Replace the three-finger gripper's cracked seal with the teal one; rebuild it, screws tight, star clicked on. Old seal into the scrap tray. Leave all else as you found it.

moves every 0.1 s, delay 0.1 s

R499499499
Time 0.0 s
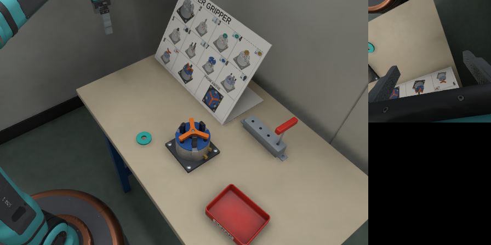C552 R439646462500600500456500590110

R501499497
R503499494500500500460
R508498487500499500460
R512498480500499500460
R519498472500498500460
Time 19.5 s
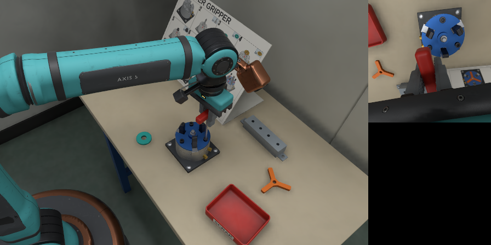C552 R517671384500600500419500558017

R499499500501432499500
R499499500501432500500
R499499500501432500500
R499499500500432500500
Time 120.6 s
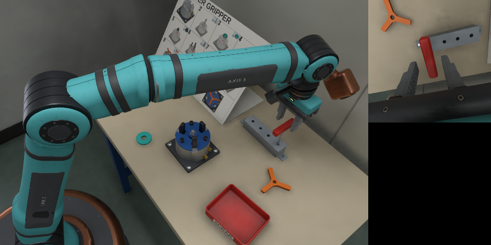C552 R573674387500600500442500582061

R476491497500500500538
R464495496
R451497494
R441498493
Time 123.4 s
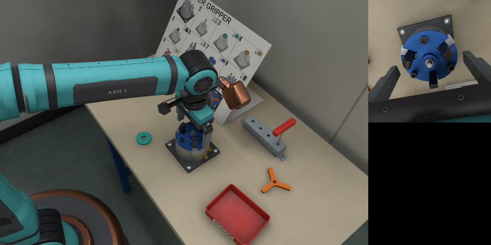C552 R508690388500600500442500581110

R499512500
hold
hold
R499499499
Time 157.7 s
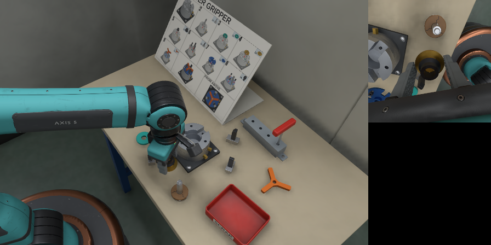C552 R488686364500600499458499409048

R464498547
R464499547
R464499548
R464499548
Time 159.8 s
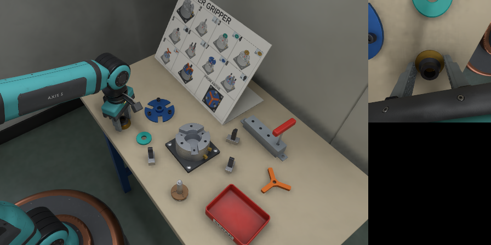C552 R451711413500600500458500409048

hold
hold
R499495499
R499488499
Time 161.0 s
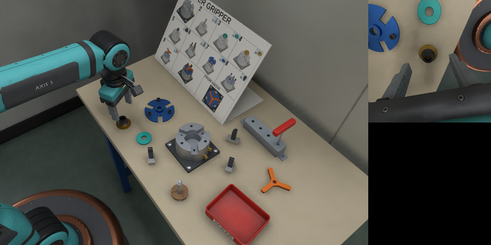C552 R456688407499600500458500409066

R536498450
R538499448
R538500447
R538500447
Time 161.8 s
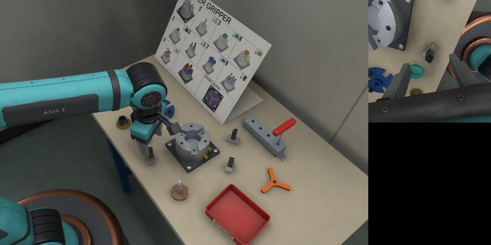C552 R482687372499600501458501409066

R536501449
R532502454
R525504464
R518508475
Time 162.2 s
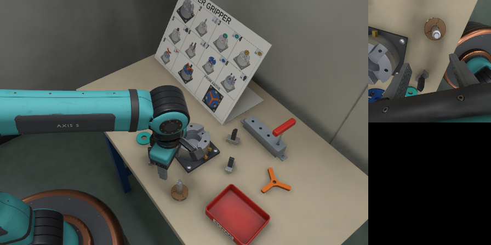C552 R494687355499600501458501409066

R510509485
R505506492
R501502497
hold
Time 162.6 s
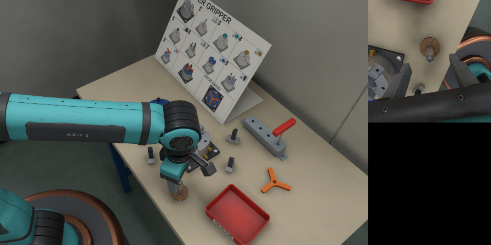C552 R498690350499600500458500409066

hold
R499504500
R499510500
R499521500
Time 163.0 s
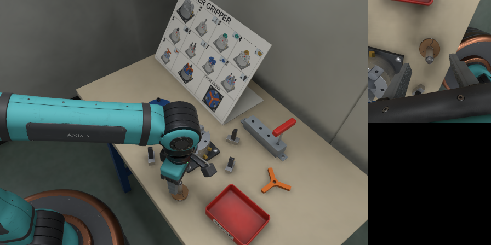C552 R498692350500600500458500409066

R499530500
R499535500
R498536500
R499529500
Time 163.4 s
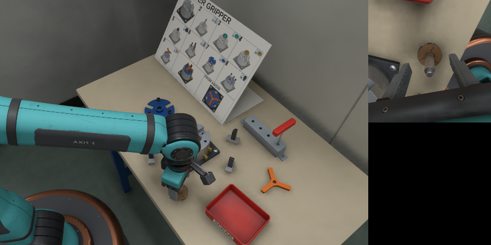C552 R498703350499600500458500409066

R499520500
R499510500
hold
hold
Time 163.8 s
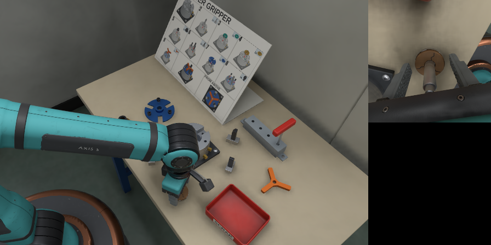C552 R498709350500600500458500409066

hold
R499499500500500500460
R499499499500500500460
R499499499500500500460
R499499500500500499460
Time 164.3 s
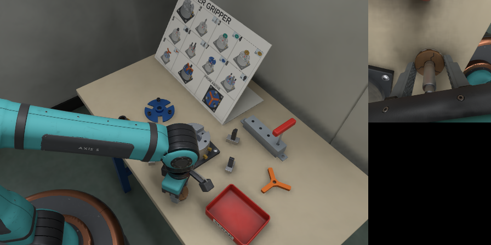C552 R498709350499600500458500409049

R499499500500500499490
R499499500500500500490
R500499500500500500490
hold
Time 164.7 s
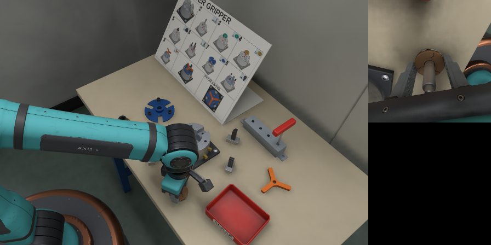C552 R498709350500600500458500409049

hold
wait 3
R499493500
R499484500
R499469500
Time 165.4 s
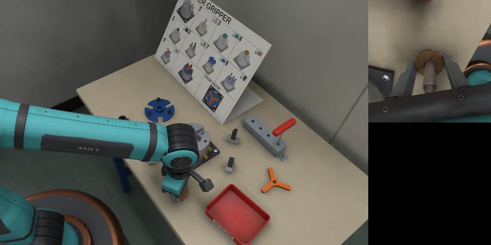C552 R498708350500600500458500409049

R499457500
R499451500
R500453499
R504465497500505500500
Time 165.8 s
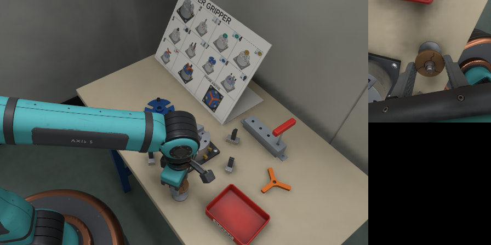C552 R498694350500600500458500409049

R510478495500512500500
R521490490500525500500
R532496485500538500500
R543499479500551500500
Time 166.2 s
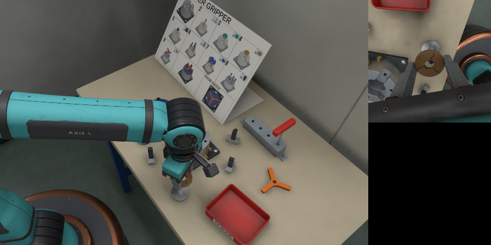C552 R503686348500600500441500419049

R551501476500559500500
R555507474500564499500
R555515474499564499500
R550525476499559499500
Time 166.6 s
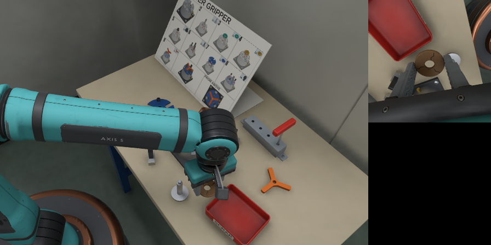C552 R521688340499600500403499478049

R543532480499551499500
R532529485500537499500
R521521490500525499500
R510510495500513499500
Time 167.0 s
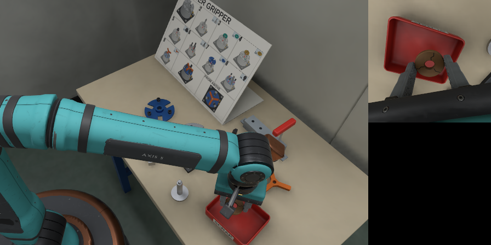C552 R535698333499600500406499535049

R503503499
hold
hold
hold
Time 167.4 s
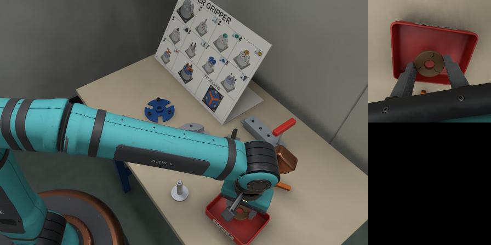C552 R537700332500600500409500542049

hold
hold
R498499501
hold
hold
R499498501
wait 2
R499503500
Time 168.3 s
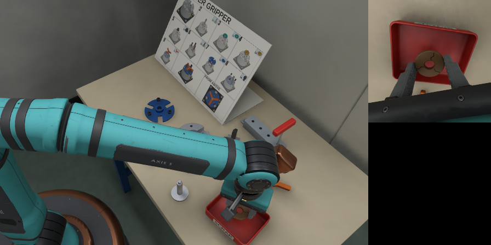C552 R537700333500600500409500542049

R499508500
R499516500
R499521501
R499521501
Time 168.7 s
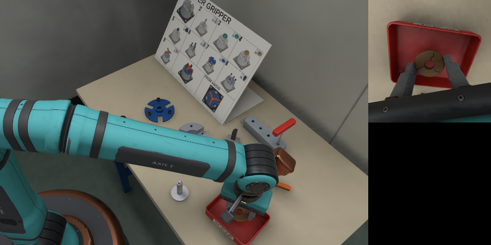C552 R537705333500600500409499542049

R499515501
R499509500
R498505500
hold
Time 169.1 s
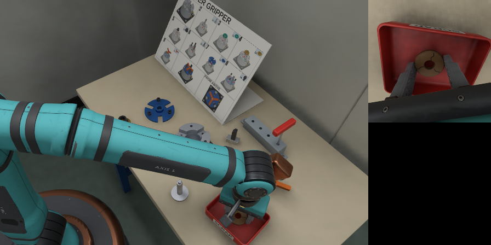C552 R537709333500600500409499542049

hold
hold
R499499500500500500514
hold
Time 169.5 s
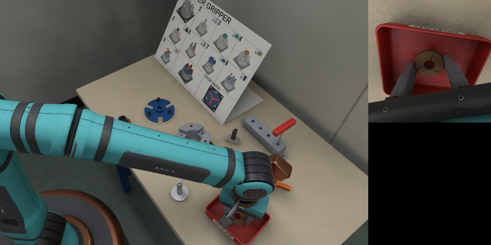C552 R537710333500600500409500542062

hold
hold
R499494501
R499488501
R497475503499500499506
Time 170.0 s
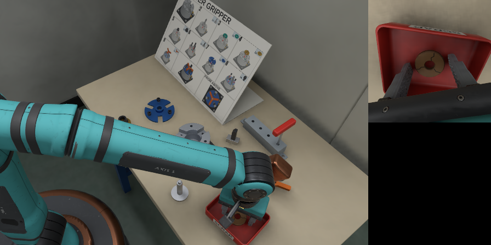C552 R537709333500600500409499542063

R494460506
R486450513
R477448521500500500500
R466457531
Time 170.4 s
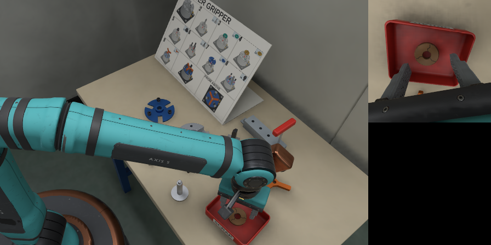C552 R535696335500600500409501542069

R459471539
R454485544
R452494546
R451498546
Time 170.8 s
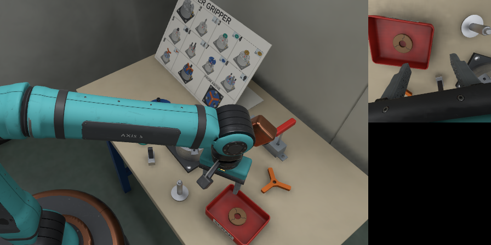C552 R521686349500600499409501542069

R450499546
R451499546
R451499546
R451500546
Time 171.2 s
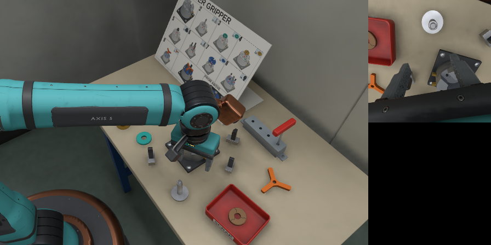C552 R504686365501600499409501542069

R451500546
R451501547
R451502546
R453510545
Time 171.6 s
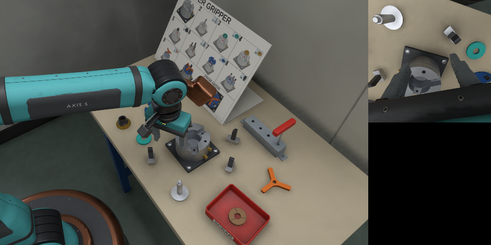C552 R487686381501600499409501542069

R455520542
R462532536
R470540527
R481538518
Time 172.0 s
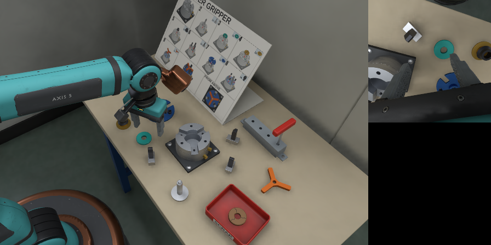C552 R472694395501600499409501542069

R490530509
R496518503
R498509500
R499503500501500500500
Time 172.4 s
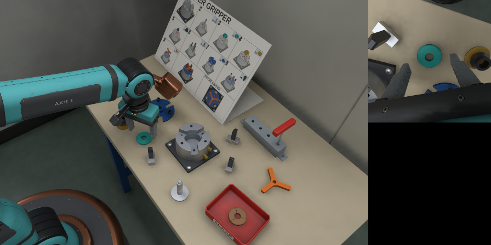C552 R469704398500600499409501542069

hold
hold
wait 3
R500499499
R500499498
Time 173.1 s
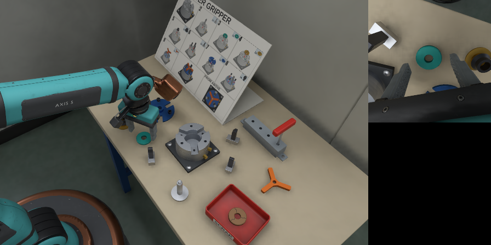C552 R469705398500600500409500542069

hold
hold
hold
R500505500
R500511501
